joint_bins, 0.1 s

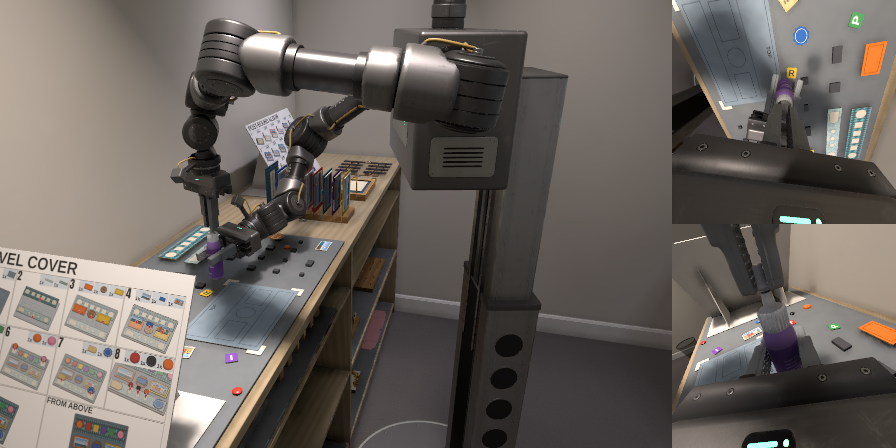R joints 55 27 -115 89 39 -8 -120, 562 -6 967, 61 78 -14, 79 -62 0, 32. L joints 99 -9 -117 71 -66 18 43, 549 -23 1049, 0 0 -100, 79 -62 0, 9. Torso joints 883. Base. Camera 275 1018 1467, -1 -93 -38, -100 1 0

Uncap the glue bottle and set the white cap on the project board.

128 128 128 128 128 128 128 0 132 129 130 130 126 130 129 0 128 128 128 128
